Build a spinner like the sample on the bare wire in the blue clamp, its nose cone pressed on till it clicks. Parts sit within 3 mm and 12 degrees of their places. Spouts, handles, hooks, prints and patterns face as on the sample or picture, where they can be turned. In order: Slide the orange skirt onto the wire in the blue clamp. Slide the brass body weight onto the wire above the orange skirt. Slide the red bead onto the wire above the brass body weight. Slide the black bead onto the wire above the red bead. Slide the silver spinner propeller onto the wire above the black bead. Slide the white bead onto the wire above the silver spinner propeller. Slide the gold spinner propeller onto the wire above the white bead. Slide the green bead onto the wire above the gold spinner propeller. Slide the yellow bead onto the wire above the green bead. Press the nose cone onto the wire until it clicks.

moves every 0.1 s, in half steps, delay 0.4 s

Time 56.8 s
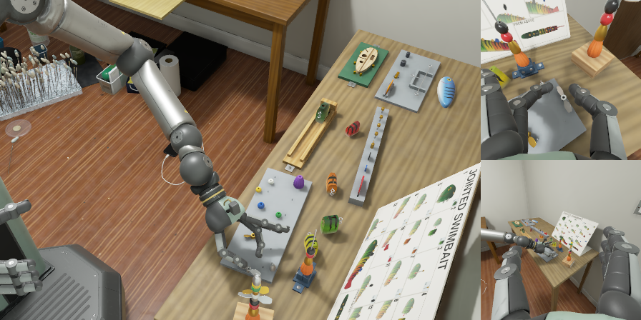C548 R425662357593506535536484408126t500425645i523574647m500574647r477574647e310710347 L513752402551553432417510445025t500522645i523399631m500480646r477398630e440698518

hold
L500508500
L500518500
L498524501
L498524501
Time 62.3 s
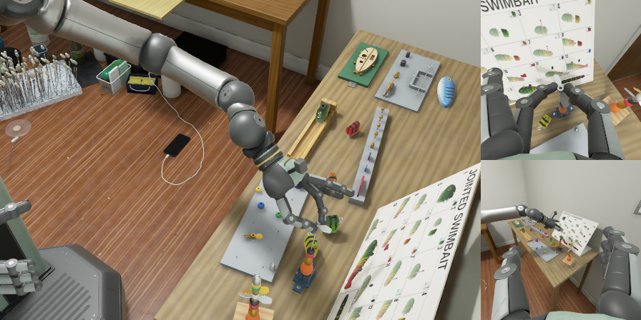C548 R425662357593506535536484408126t500425645i523574647m500574647r477574647e310710347 L546711400560553440425510434008t500513645i523408638m500488648r477406636e458686505

L499514502
L498526501
L498536499t500496499i500501500m500508497
L498548501
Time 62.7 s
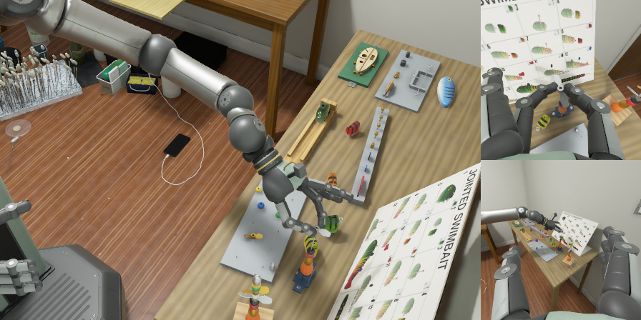C548 R426662357593506535536484408126t500425645i523574647m500574647r477574647e310710347 L546714399560553440425510434008t500513645i523408638m500488648r477406636e458686505

L498552501
L498548501
L498536501
L498526501
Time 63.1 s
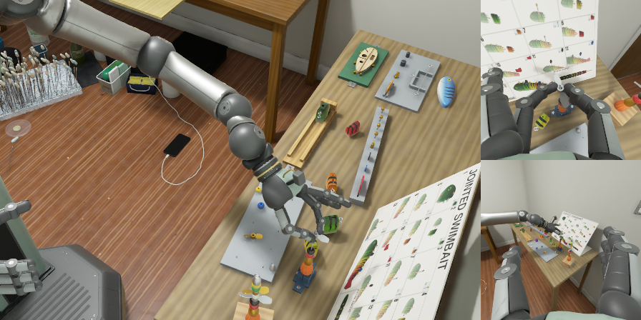C548 R425662357593506535536484408126t500425645i523574647m500574647r477574647e310710347 L546723400560553440425510434008t500513646i523409638m500488648r477406636e456689505

L498514501500498500500
L498506501
hold
L498498501
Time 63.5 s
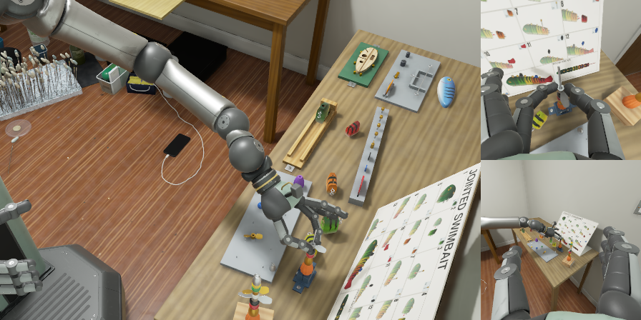C548 R426662357593506535536484408126t500425645i523574647m500574647r477574647e310710347 L546731399560553440425510435008t500513646i523409638m500488648r477406636e454691503

hold
Lt500496499m500506498
Lt500499499m500502499
Lt500501500m500499500
hold
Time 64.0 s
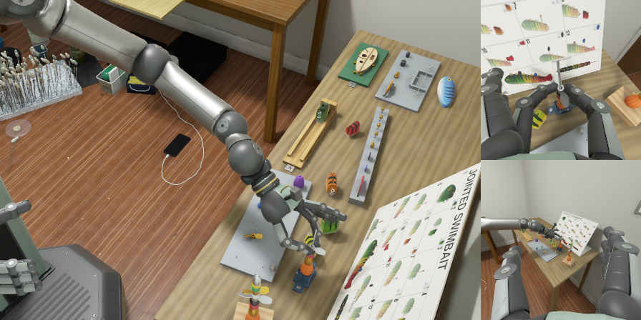C548 R425662357593506535536484408126t500425645i523574647m500574647r477574647e310710347 L546732399560553440426510434008t500513646i523409638m500488648r477406636e454692503

Lt500501500m500499500
Lt500501500
Lt500504500m500497500
Lt500506499i500496498m500494499r500497498
Lt500508499i500492495m500492499r500494495
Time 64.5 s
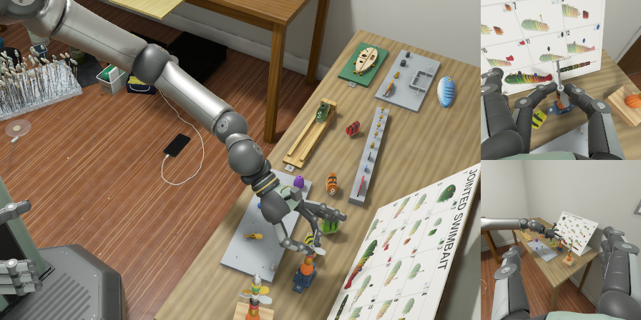C548 R425662357593506535536484408126t500425645i523574647m500574647r477574647e310710347 L546732399560553440426510434010t500514646i523409638m500487648r477406636e454692503

Li500492494r500494495
Li500494495
Li500496497r500496496
L497496503i500497498
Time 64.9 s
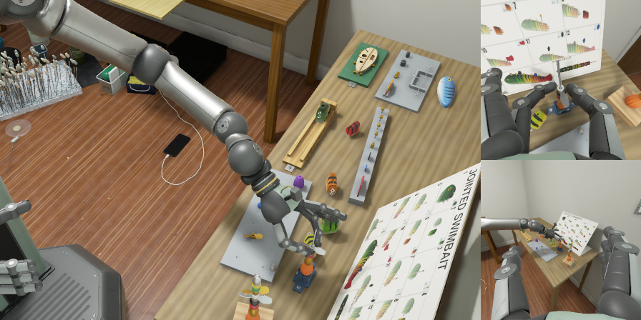C548 R426662357593506535536484408126t500425645i523574647m500574647r477574647e310710347 L546733399560553440426510434018t500518645i523406636m500483647r477404635e454692503

L484492510i500497497e500494516
L471486522i500498498r500495496
L458474536i500497497
L451462542500498500500
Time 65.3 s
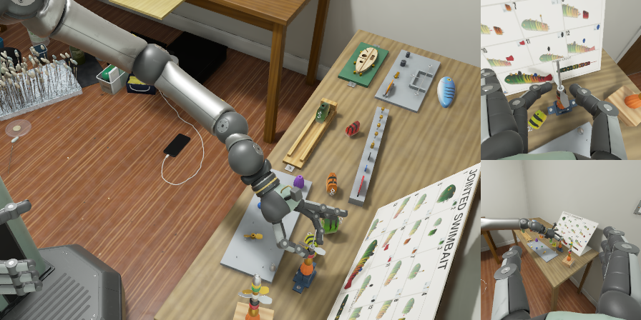C548 R426662357593506535536484408126t500425645i523574647m500574647r477574647e310710347 L546732399560553440426510434028t500523645i523400632m500478647r477402633e454692503

L466440536498486501500r500497497
L485424527499476502500
L497424526499468504500r500498498e507490504
L498434532499464502500r500497497e500504494
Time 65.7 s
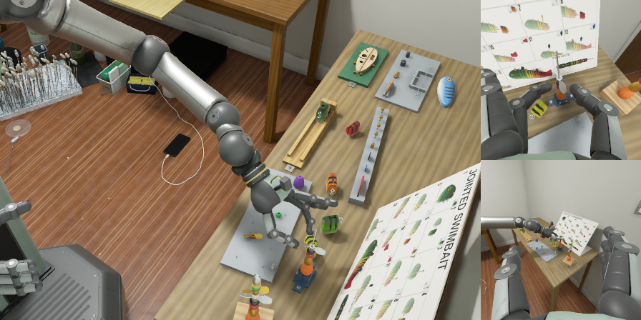C548 R426662357593506535536484408126t500425645i523574647m500574647r477574647e310710347 L540729405561553441426510434028t500523645i523400632m500478647r477400631e452691510

L498450538497464503500e486526485
L493468543497464505500e476536480
L493484550499462502500e471536483
L492494554499462502500e471530491
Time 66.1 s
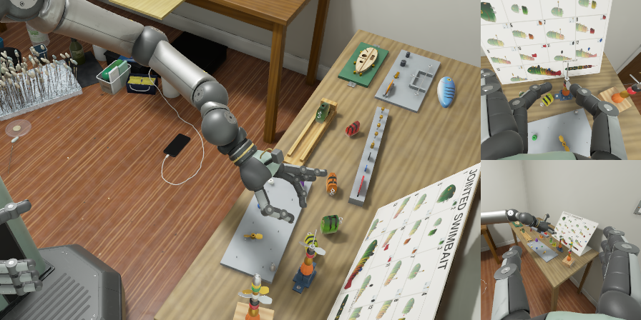C548 R426662357593506535536484408126t500425645i523574647m500574647r477574647e310710347 L537714412570554453440508421028t500523645i523400631m500478647r477400631e451689516

L489508559497462503500e478518504
L491516565497462503500
L488530572499466502500
L488540580499468502500e500472548
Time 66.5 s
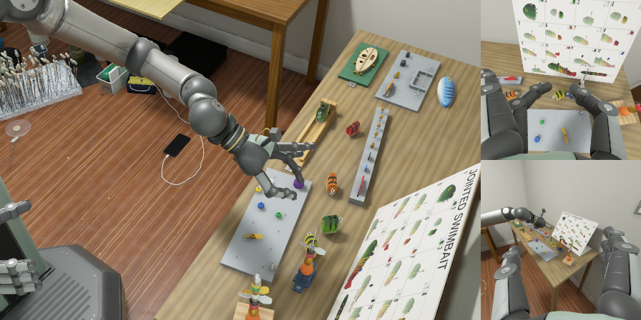C548 R425662357593506535536484408126t500425645i523574647m500574647r477574647e310710347 L536708422579555472463505407028t500523645i523400631m500478647r477400631e446695514

L485556583499470502500e498474546
L486564578498472501500e504470538
L487572574498470501500e509472525
L486578570498470501500e511480511
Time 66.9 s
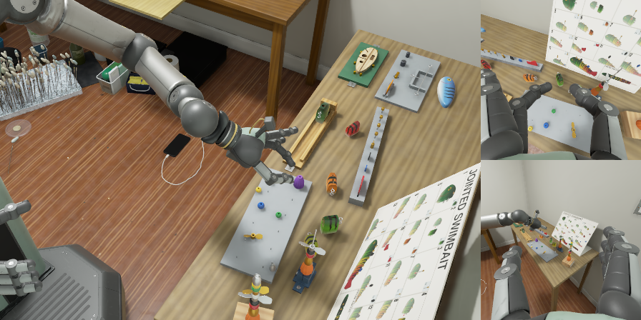C548 R426662357593506535536484408126t500425645i523574647m500574647r477574647e310710347 L534715440582557495492503400028t500523645i523400631m500478647r477400631e443694521

L488580563498470501500e508496498
L488582557498472501500e501510487
L489578542498476501500e496520476
L491572529498480501500e491530467
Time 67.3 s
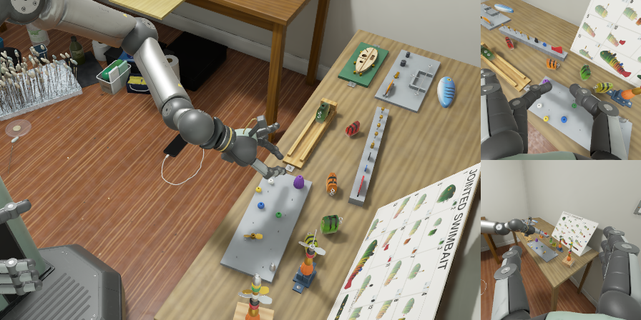C548 R425662357593506535536484408126t500425645i523574647m500574647r477574647e310710347 L531730456581558512514501401028t500523645i523400631m500478647r477400631e443689528

L494556516501486502500e491530467
L496542507501490502500
L499520502
hold
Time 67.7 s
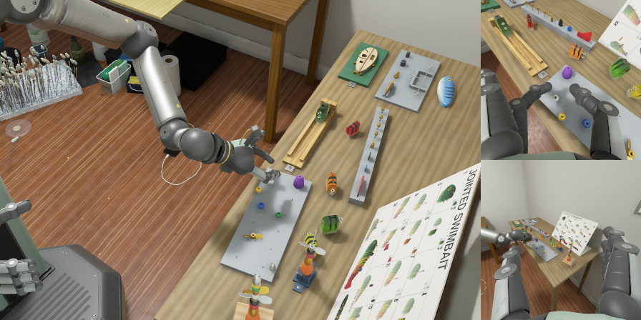C548 R426662357593506535536484408126t500425645i523574647m500574647r477574647e310710347 L529746466578558524530500405028t500523645i523400631m500478647r477400631e443691526

hold
hold
hold
L498496499
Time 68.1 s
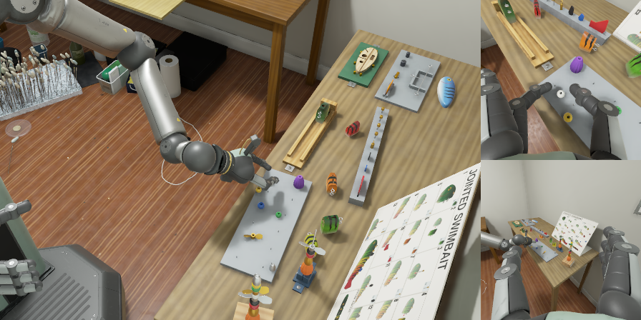C548 R426662357593506535536484408126t500425645i523574647m500574647r477574647e310710347 L529754467576559529536500407028t500523645i523400631m500478647r477400631e441696521

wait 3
L498508501
L498518501
L498524501
L498524501
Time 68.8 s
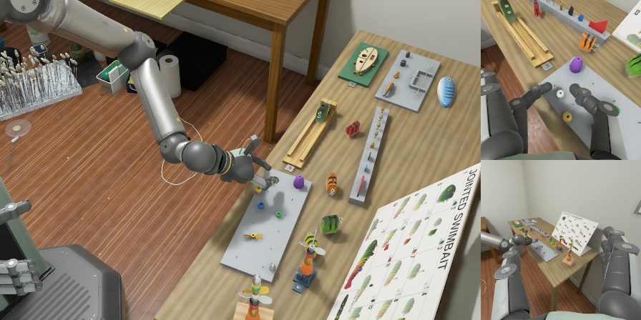C548 R426662357593506535536484408126t500425645i523574647m500574647r477574647e310710347 L529753467576559529535500406028t500523645i523400631m500478647r477400631e442696521

L498520501
L498514501
L498506501
hold
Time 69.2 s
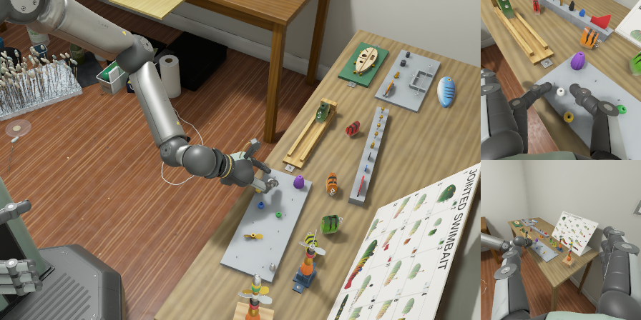C548 R426662357593506535536484408126t500425645i523574647m500574647r477574647e310710347 L529758467576559529535500406028t500523645i523400631m500478647r477400631e440697519

hold
Lt500497500i500497498m500504500r500497498
Lt500495500m500505500
Lm500505500
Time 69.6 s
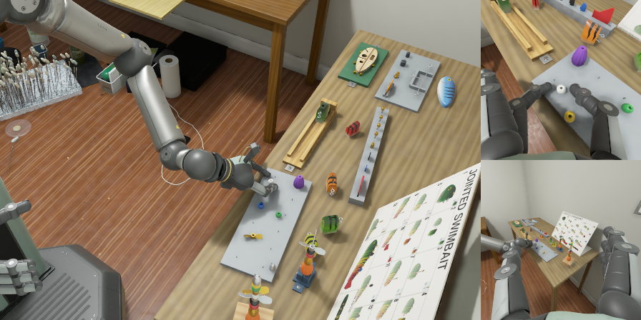C548 R425662357593506535536484408126t500425645i523574647m500574647r477574647e310710347 L529760467576559529535500406028t500523645i523400631m500478647r477400631e439699518

Lt500495500m500506500
Lt500495500m500506500
Lt500495500m500506500
Lt500495500m500506500
Lt500499499m500502499
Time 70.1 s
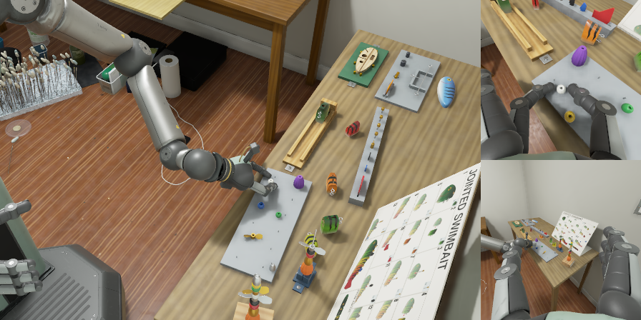C548 R425662357593506535536484408126t500425645i523574647m500574647r477574647e310710347 L529760467576559529535500406020t500520645i523398629m500483647r477398629e439699518

Lt500496498i500502502m500506497r500502502
Li500506505m500507497r500506505
L498490501m500505498
L498474501i500506505r500506505
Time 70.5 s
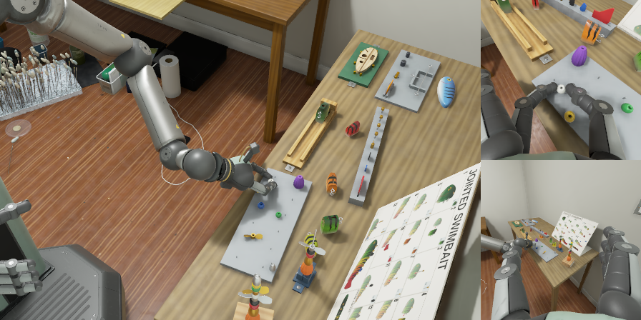C548 R425662357593506535536484408126t500425645i523574647m500574647r477574647e310710347 L529760467576559529535500406012t500516645i523397629m500487648r477397629e439699518

L501452496i500506505m500505498r500506504e520480511
L502432485
L505424465500506500500i500502501r500504502
L513424441500514500500i500499499r500502501
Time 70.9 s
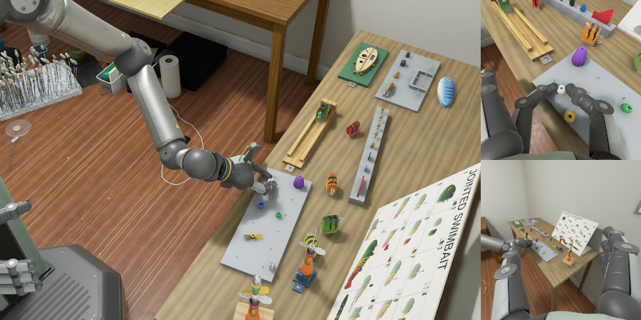C548 R426662357593506535536484408126t500425645i523574647m500574647r477574647e310710347 L529759467576559529535500406011t500516645i523402633m500488647r477403633e439699518

L517430425500520500500
L519432418500524500500i500502501
L517438417500526500500
L518436414499528498500e499516465
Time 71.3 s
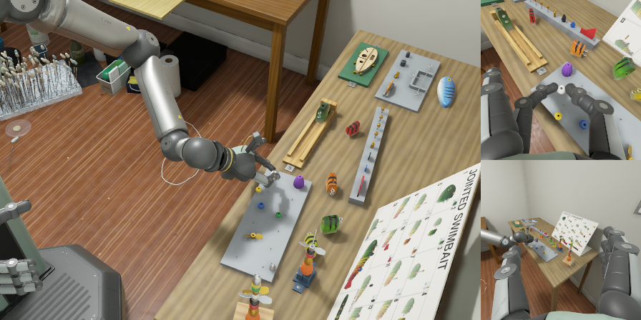C548 R426662357593506535536484408126t500425645i523574647m500574647r477574647e310711347 L530745462577559526532500405011t500516645i523407637m500488647r477409637e444694520

L519438416499530498500e496520462
L519438416500530500500
L519438416500530500500
L521436416499530498500
